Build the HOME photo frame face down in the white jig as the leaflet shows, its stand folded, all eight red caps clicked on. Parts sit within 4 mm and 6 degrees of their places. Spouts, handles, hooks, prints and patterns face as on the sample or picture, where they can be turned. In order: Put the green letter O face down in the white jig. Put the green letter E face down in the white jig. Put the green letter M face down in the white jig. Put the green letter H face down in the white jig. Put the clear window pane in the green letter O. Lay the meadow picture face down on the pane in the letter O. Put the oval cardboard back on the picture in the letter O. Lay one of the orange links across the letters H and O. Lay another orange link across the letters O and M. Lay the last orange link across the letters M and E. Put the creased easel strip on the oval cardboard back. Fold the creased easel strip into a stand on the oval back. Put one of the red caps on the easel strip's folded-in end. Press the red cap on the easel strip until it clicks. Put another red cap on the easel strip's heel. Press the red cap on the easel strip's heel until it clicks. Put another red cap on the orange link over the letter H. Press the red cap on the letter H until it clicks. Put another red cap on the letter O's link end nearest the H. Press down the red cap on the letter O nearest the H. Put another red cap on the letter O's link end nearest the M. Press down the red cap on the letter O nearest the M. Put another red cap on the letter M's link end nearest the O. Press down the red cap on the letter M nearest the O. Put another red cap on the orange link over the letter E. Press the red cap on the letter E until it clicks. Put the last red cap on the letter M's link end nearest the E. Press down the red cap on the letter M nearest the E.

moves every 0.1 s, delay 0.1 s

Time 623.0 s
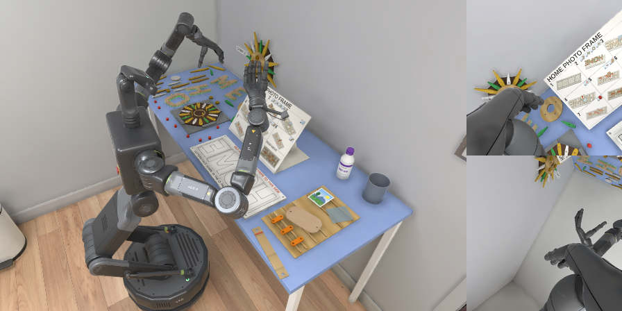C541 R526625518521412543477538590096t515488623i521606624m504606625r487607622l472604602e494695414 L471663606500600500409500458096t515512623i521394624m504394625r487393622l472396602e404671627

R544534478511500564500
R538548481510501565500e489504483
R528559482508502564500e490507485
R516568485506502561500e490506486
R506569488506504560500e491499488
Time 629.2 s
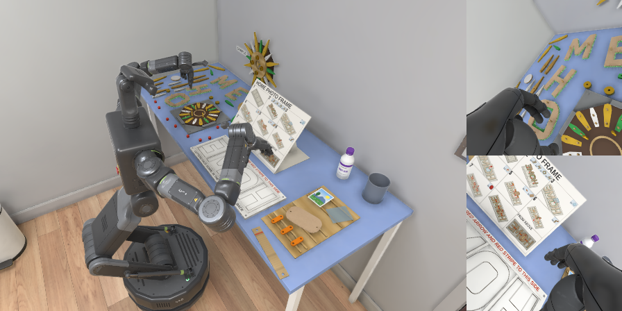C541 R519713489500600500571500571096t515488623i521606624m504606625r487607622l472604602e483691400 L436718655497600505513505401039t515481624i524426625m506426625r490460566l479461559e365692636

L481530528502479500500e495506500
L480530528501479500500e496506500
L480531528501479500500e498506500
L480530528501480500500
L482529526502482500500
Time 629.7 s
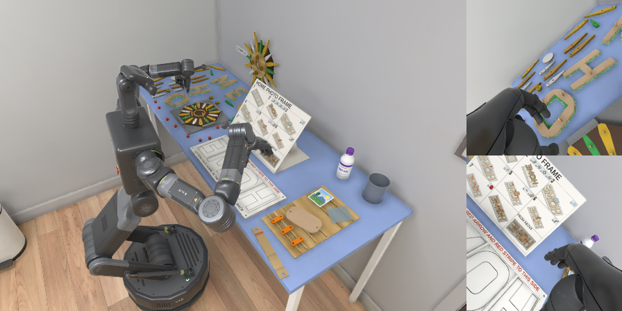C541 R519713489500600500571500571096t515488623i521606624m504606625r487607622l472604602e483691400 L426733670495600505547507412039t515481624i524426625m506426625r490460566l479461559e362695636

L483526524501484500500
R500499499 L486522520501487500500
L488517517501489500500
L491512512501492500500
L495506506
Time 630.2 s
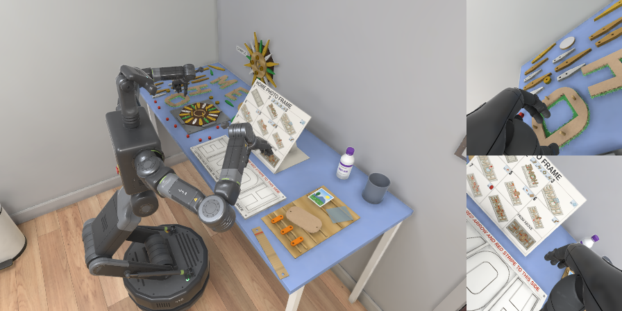C541 R519713489500600500571500571096t515488623i521606624m504606625r487607622l472604602e483691399 L418746682494600505569508428039t515481624i524426625m506426625r490460566l479461559e363698636

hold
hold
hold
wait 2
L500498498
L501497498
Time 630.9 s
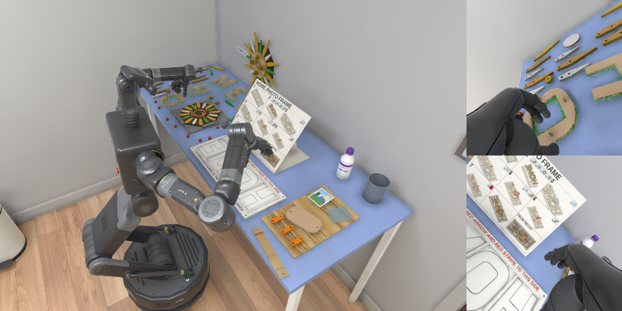C541 R519713489500600500571500571096t515488623i521606624m504606625r487607622l472604602e483691399 L417748683494600506571508430039t515481624i524426625m506426625r490460566l479461559e363698636

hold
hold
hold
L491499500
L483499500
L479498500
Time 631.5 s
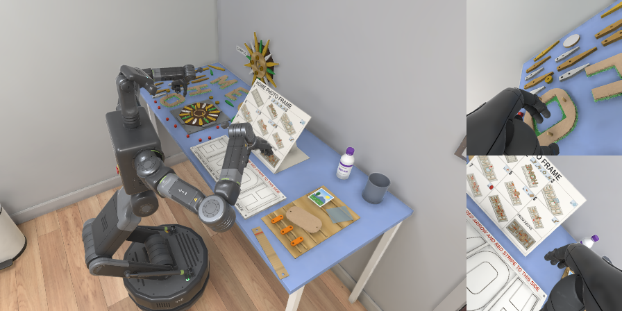C541 R519713489500600500571500571096t515488623i521606624m504606625r487607622l472604602e483691399 L416748683494600506571508430039t515481624i524426625m506426625r490460566l479461559e363698636

L482498500501501500500
L488499500
hold
hold
hold
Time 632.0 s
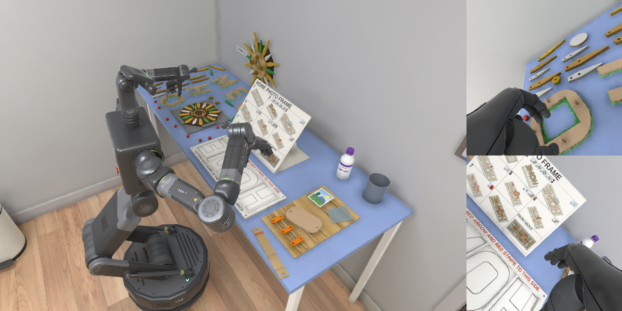C541 R519713489500600500571500571096t515488623i521606624m504606625r487607622l472604602e483691399 L408748683494600506570509430039t515481624i524426625m506426625r490460566l479461559e356699635

hold
L501507499
L501516498
L501523498
L501524499
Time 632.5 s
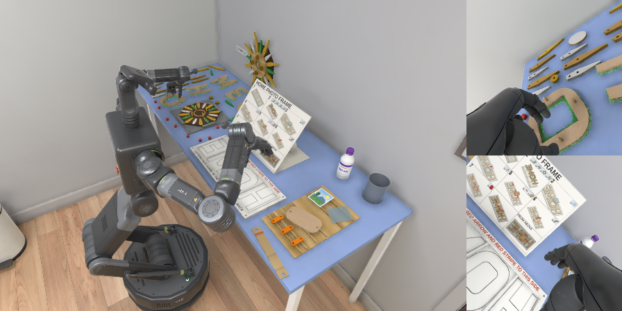C541 R519713489500600500571500571096t515488623i521606624m504606625r487607622l472604602e483691399 L409751683494600506570509430039t515481624i524426625m506426625r490460566l479461559e356700635

L500523499
L500520500
L499515500
L499511500
hold
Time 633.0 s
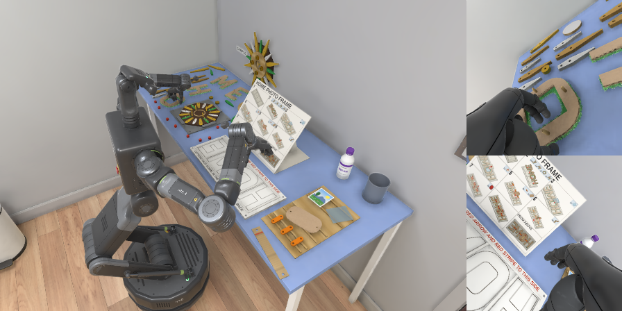C541 R519713489500600500571500571096t515488623i521606624m504606625r487607622l472604602e483691399 L409762683494600506570509430039t515481624i524426625m506426625r490460566l479461559e357701635

L500501499
hold
hold
L500499500t500495500i500506500m500506500
L500498500t500489500i500511500m500511500
Lt500491500i500509500m501508500
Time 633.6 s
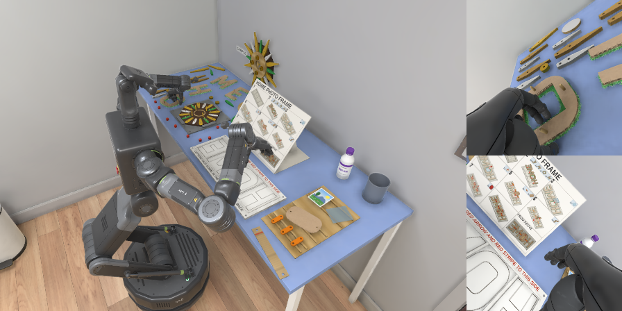C541 R519713489500600500571500571096t515488623i521606624m504606625r487607622l472604602e483691399 L409763683494600506570509430033t515478624i524429625m506430625r490460566l479461559e357702635

L500497499t500495499i500502499m500501499r500500499
L500490499t501488496i499503498m500503497r500500497l500500498
L500480499t502481494i499507497m499507496
L501470498m500508497r500500497l501500497
L503464494500502500500i499510498m500510497r500500497
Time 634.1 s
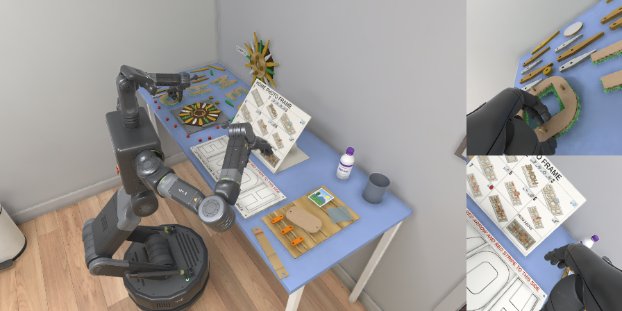C541 R519713489500600500571500571096t515488623i521606624m504606625r487607622l472604602e483691399 L409758683494600506570509430025t515472624i524432625m506432625r490460564l479461558e357701635

L510464482500507500500r500500497l501499497
L518470467500512501500r500500497
L524482455500517501500t501483495r500500497l500500498
L528491450500521500500r500499497l500500498e501496501
L528497448499523500500e503496502
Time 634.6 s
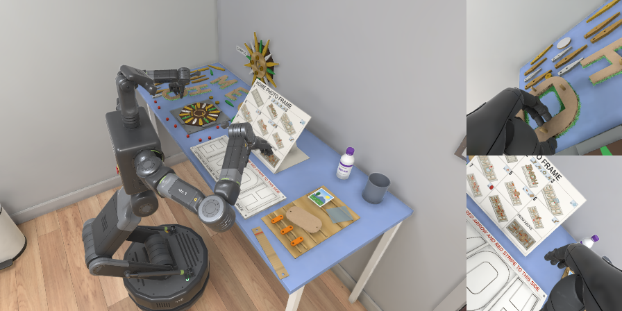C541 R519713489500600500571500571096t515488623i521606624m504606625r487607622l472604602e483691400 L416745669495600508556509418025t516473624i524433625m506433625r490460559l479460554e355700635

L529499448499525500500e507496503
L528500448499526500500r499499498l500499499e509498502
L528500448499528500500e511497502
L528500449499530500500
L527500452499530500500r500498499l500499499
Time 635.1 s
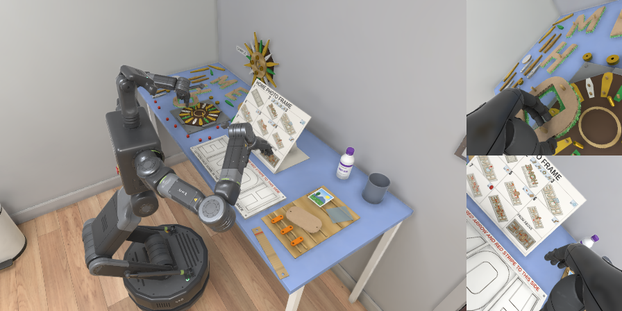C541 R519713489500600500571500571096t515488623i521606624m504606625r487607622l472604602e483691400 L431744644498600509514509401025t515473624i524433625m506433625r490459557l478459552e359698636

L525499454500530500500
L524499455500530500500
L523499457499531500500
L522499459499530500500e511495502
L521499461499530499500e510496500
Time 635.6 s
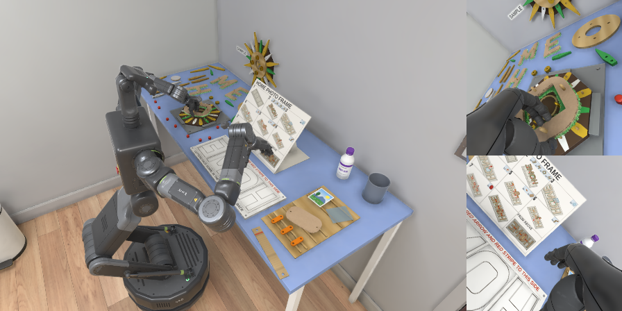C541 R519713489500600500571500571096t515488623i521606624m504606625r487607622l472604602e483691399 L443744621502600508462508408025t515473624i524433625m506433625r490457556l478458551e366697637

L521499462500530499500e510496501
L521499462500531500500
L521499463500530500500
L521499463499530500500
L520499463499530499500
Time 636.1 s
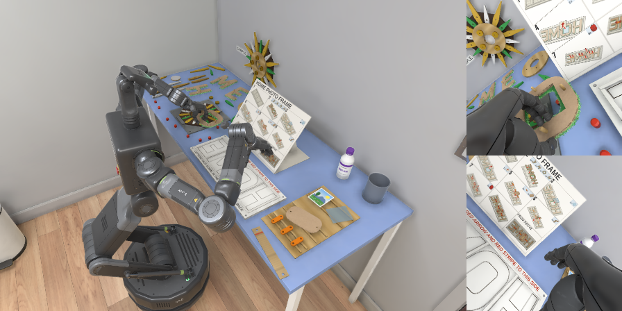C541 R519713489500600500571500571096t515488623i521606624m504606625r487607622l472604602e483691400 L454744601506600506421508440025t515473624i524433625m506433625r490457556l478458551e372695637

L520499462499531499500
L520500462499530500500e518495500
L522500461499530500500
L523499460499530500500
L523500459499530500500
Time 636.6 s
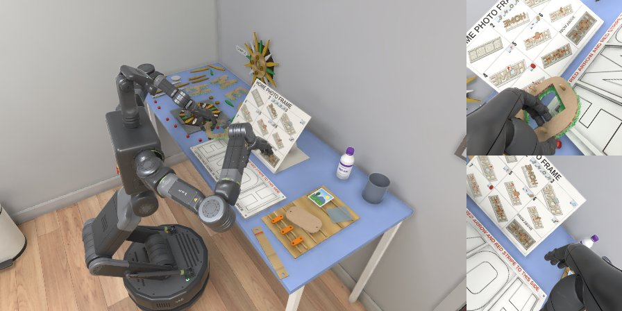C541 R519713489500600500571500571096t515488623i521606624m504606625r487607622l472604602e483691400 L465745582508600501401508488025t515473624i524433625m506433625r490457556l478458551e382694637

L524499458499530499500
L525499455500530499500e541495491
L526499453500530499500e545492487
L527499451499529500500e549493482
L528498450499528500500e550496479
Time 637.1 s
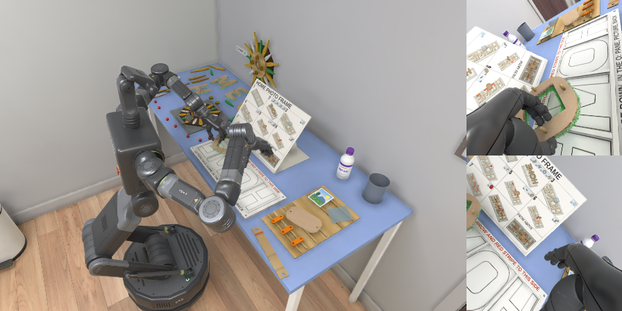C541 R519713489500600500571500571096t515488623i521606624m504606625r487607622l472604602e484691400 L478745559507600497409508540025t515473624i524433625m506433625r490457556l478458551e401691633

L528500449499527500500e551499475
L528500450499526499500e550501470
L528498451499523499500
L525500454500520499500
L521502460500517499500
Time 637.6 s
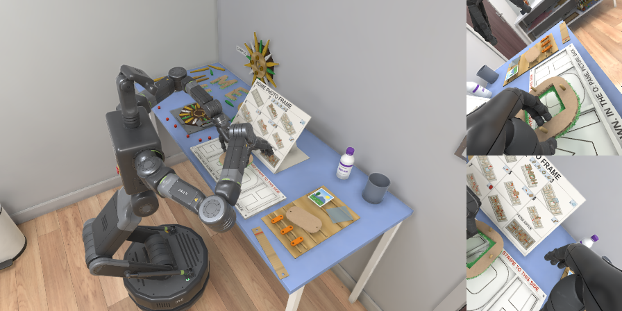C541 R519713489500600500571500571096t515488623i521606624m504606625r487607622l472604602e483691399 L492745533505600493434508575025t515473624i524433625m506433625r490457556l478458551e426690620

L518504466499514499500
L511509477499509499500
L506513488500505499500
L501510496
hold
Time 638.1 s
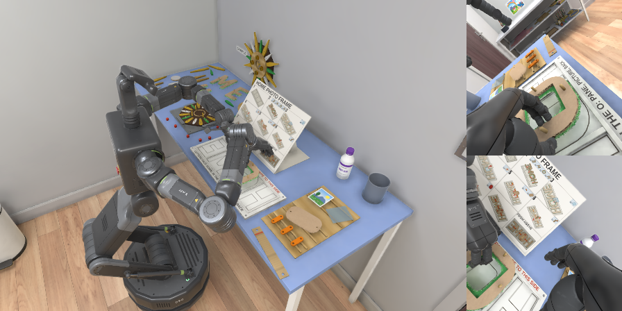C541 R519713489500600500571500571096t515488623i521606624m504606625r487607622l472604602e483691400 L499749520504600493449508586025t515473624i524433625m506433625r490457556l478458551e439697608

hold
hold
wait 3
L498499502
hold
hold
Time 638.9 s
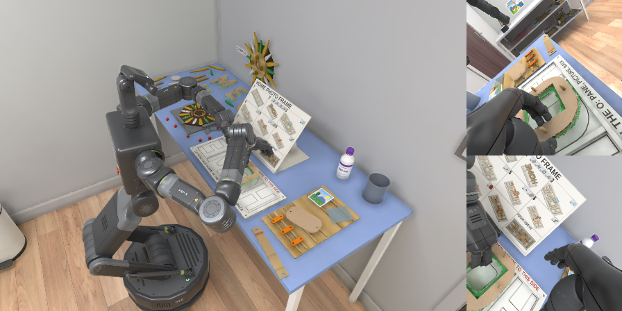C541 R519713489500600500571500571096t515488623i521606624m504606625r487607622l472604602e483691400 L499750520504600493449508586025t515473624i524433625m506433625r490457556l478458551e439698608

hold
L498506500499500500500
L498512501e500505501
L498517501
L499515501
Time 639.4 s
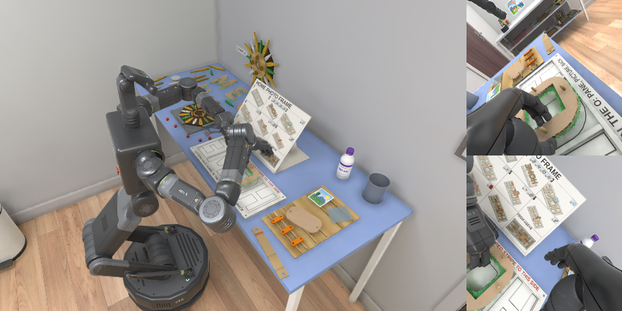C541 R519713489500600500571500571096t515488623i521606624m504606625r487607622l472604602e483691400 L499753521504600492449509586025t515473624i524433625m506433625r490457556l478458551e439699608

L499512500
L498509501
L498506501
L499503501
hold
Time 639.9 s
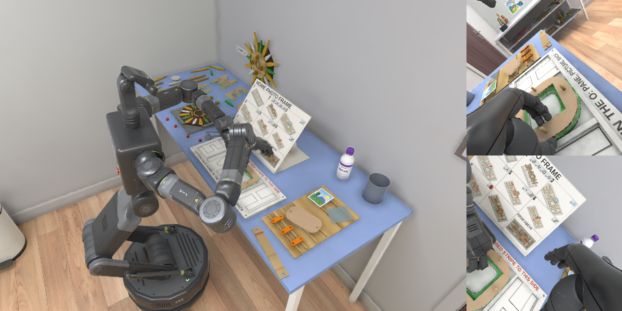C541 R519713489500600500571500571096t515488623i521606624m504606625r487607622l472604602e484691400 L499759521504600492449509586025t516473624i524433625m506433625r490457556l478458551e439702608

hold
L499499500
L498497500
L499497500
L499497501499501500500
L499499501
L499500501
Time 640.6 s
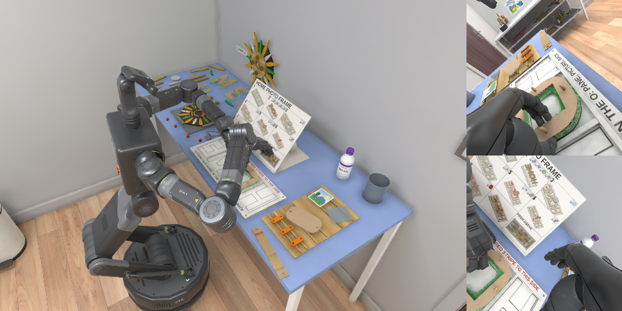C541 R519713489500600500571500571096t515488623i521606624m504606625r487607622l472604602e484691400 L499758521504600492450509586025t516473624i524433625m506433625r490457556l478458551e439702608

L499501500
L499501500
hold
hold
Lt501491498i499505499m499505499
Lt501500500i500501500m500501500
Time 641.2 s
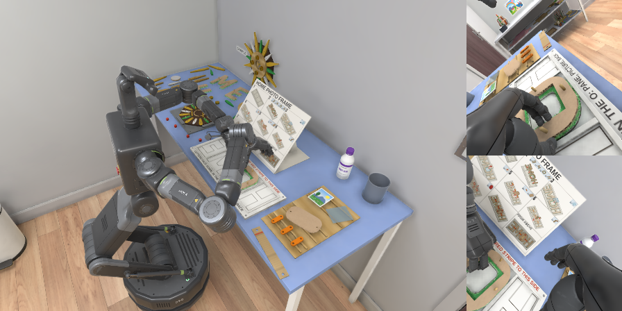C541 R519713489500600500571500571096t515488623i521606624m504606625r487607622l472604602e484691400 L499759521504600491450509586025t515473624i524433625m506433625r490457556l478458551e439703608

Lt500501500i500499500m500499500
L498501501t500502500i500499500m500499500
L498501501t500502500i500498500m500498500
Lt500503500i500497499m500498499
Lt500504500m500498499
Lt500505501i500499500
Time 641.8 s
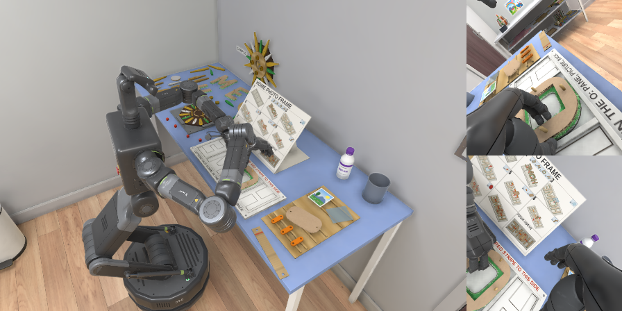C541 R519713489500600500571500571096t515488623i521606624m504606625r487607622l472604602e484691400 L499759521504600491450510586029t516474623i524430625m506430625r490457556l478458551e439703608

Lt500505501
Lt500505501
L498497501t500505501
L499490501t500501500i500499500r500501502l500501501
L499483500
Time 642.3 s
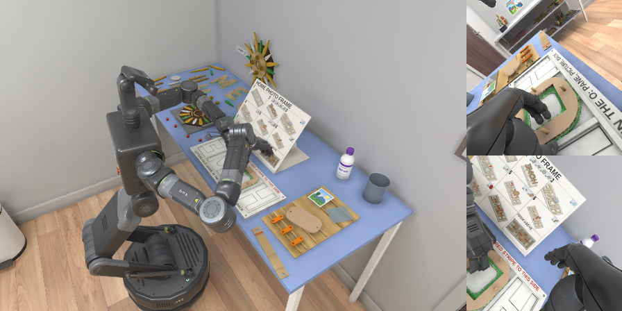C541 R519713489500600500571500571096t515488623i521606624m504606625r487607622l472604602e484691400 L499759521504600491450509586035t516478624i524429625m506429625r490457556l478458551e439703608

L499477500m500499501r500503504l501502505
L499475500r500501505l500500504e500484499
L499476501r500501504l501501503
L499482501l500500502
L498491501r500500502
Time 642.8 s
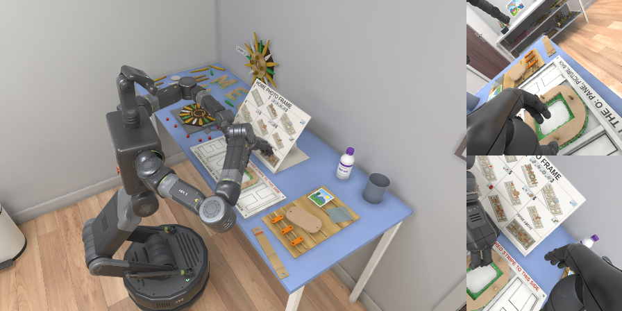C541 R519713489500600501571500571096t515488623i521606624m504606625r487607622l472604602e483691400 L499749521504600491450510586036t516478624i524428625m506428626r490459562l478460556e439697608

Lr500500502l500500502
Lr500500502
L499499500r500500502l501500502
R498499499 L499498501t499501501i500499500m500499500r500500502
R498499491 L496491506
R497500482 L493484513501499500500t500501500
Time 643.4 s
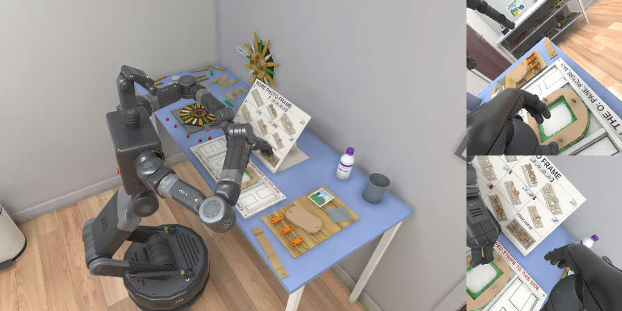C541 R519713489500600500571500571096t515488623i521606624m504606625r487607622l472604602e483691399 L499746521504600491450510586037t515479624i524427625m506427626r490460566l479460559e439696608

R496500472 L487481523501497500500
R495500466 L482483532501496501500
R495500460499500500500 L478484542501495501500e467490529
R495501457 L476484547501495501500
R495501456 L474484550501495501500
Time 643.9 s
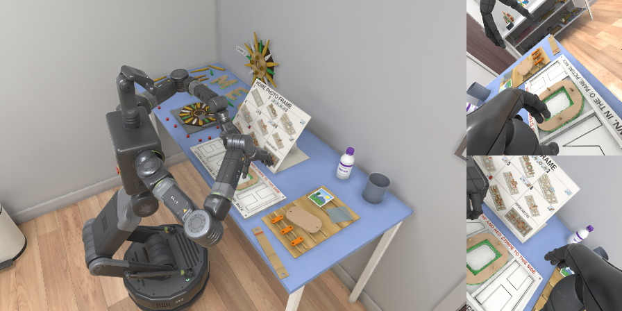C541 R518714472500600500571500571096t515488623i521606624m504606625r487607622l472604602e473695390 L491738536504600493445508583038t515480624i524427625m506427626r490460566l479460559e429692618

R495501458 L474484550501495501500
R495501463 L474484550501495501500e454495524
R496501468 L475484549502495501500
R497500474 L475484550502494502500
R498500480 L475484549501494502500
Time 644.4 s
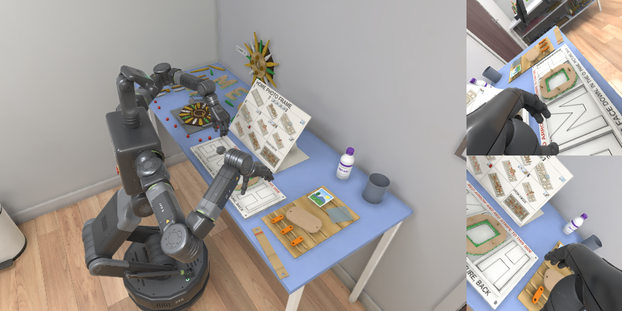C541 R516715453500600500571500571096t515488623i521606624m504606625r487607622l472604602e458700380 L479730561503600495437506578038t515480624i524427625m506427626r490460566l479460559e406690631

R499500489 L475484551501495502500
L475484550501495501500e456501509
L476485550502495501500e457500505
L476485550502494501500e461501503
L476485548502495502500e464504502
